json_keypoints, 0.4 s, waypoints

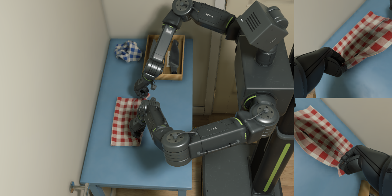R 529 -126 843, -23 0 -97, 97 -1 -23, 0, tips 14 38 102, 18 48 105, 3 46 104, -10 43 102, -23 45 92. L 529 73 844, -23 0 -97, -97 1 23, 0, tips 14 -38 101, 17 -51 105, 3 -50 104, -11 -47 103, -23 -49 92. Base. Camera 338 872 2154, 11 -60 -79, -99 -8 -8
{"right": {"points": [556.8, -126.1, 959.7, 519.0, -126.0, 845.4, 538.5, -126.2, 840.7], "thumb": [13.7, 37.8, 102.0], "index": [17.6, 48.1, 105.0], "middle": [3.1, 45.9, 103.8], "ring": [-10.5, 43.2, 102.4], "little": [-23.1, 44.9, 91.8]}, "left": {"points": [556.4, 73.4, 960.6, 518.8, 73.5, 846.2, 538.2, 73.3, 841.6], "thumb": [13.7, -38.3, 101.0], "index": [17.4, -50.6, 104.6], "middle": [3.3, -49.9, 104.3], "ring": [-10.5, -47.1, 102.5], "little": [-23.2, -48.9, 91.5]}, "base": [0.0, 0.0, 0.000]}

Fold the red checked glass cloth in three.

{"right": {"points": [611.0, -127.1, 949.3, 560.3, -126.5, 840.1, 579.1, -126.6, 833.2], "thumb": [14.7, 48.4, 97.2], "index": [17.0, 39.2, 101.8], "middle": [3.3, 44.6, 102.9], "ring": [-10.5, 43.7, 102.4], "little": [-23.1, 45.4, 91.8]}, "left": {"points": [608.0, 72.3, 950.3, 557.8, 73.1, 840.8, 576.6, 73.0, 834.0], "thumb": [14.7, -45.8, 98.5], "index": [16.7, -41.9, 102.3], "middle": [3.8, -46.0, 103.2], "ring": [-10.5, -46.5, 102.5], "little": [-23.2, -48.4, 91.5]}}
